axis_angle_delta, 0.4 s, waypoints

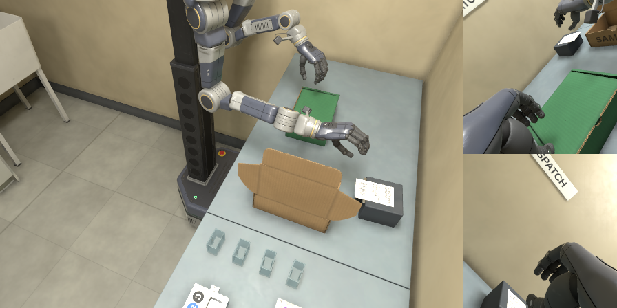R 614 -289 1050, 75 -11 -65, 66 17 73, 31, tips 15 23 124, 21 69 125, 4 69 125, -13 70 121, -27 71 109. L 387 53 1031, 19 -9 -98, -90 39 -21, 41, tips 15 -19 124, 21 -75 125, 4 -75 125, -13 -75 121, -27 -78 109. Base. Camera 526 -1057 1783, -27 61 -74, 92 40 0

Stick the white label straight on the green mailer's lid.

right position: -0.5 -1.0 -3.2; rotation: -0.20 0.05 -0.98 8.2; gripper: 1.8; thumb: 0.0 1.2 -0.2; index: 0.0 -0.7 -0.1; middle: 0.0 -0.4 -0.1; ring: 0.0 0.0 0.0; little: 0.0 0.1 0.0
left position: 0.1 0.0 0.0; gripper: 4.1; thumb: 0.0 0.0 0.0; index: 0.0 0.0 0.0; middle: 0.0 -0.1 0.0; ring: 0.0 0.0 0.0; little: 0.0 0.0 0.0
base: 0.0 0.0 0.0
